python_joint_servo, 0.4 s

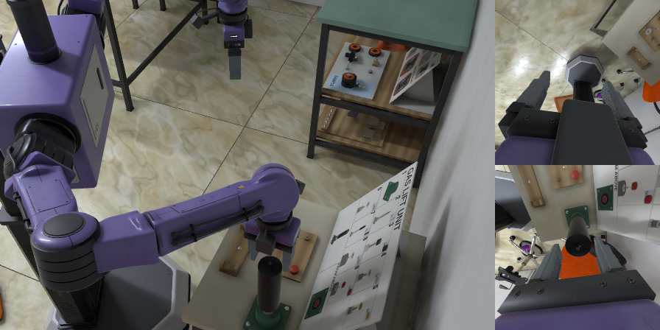R joints 131 64 45 101 77 97 -65, 499 -362 252, 0 0 -100, 90 -43 0, 58. L joints 162 18 26 110 -6 -75 55, 449 163 351, 0 0 -100, 0 -100 0, 94. Torso joints 750. Base. Camera 429 -909 1106, 3 68 -73, 100 -6 -1
right.servo_j([2.289, 1.110, 0.789, 1.755, 1.336, 1.685, -1.133])
right.gripper.move(0.058)
left.servo_j([2.828, 0.318, 0.453, 1.912, -0.098, -1.313, 0.954])
left.gripper.move(0.094)
torso.move(0.750)
base.move(0.000, 0.000, 0.000)

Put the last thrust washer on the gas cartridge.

right.servo_j([2.159, 0.877, 0.905, 1.700, 1.438, 1.610, -0.943])
left.servo_j([2.828, 0.318, 0.453, 1.912, -0.097, -1.313, 0.954])
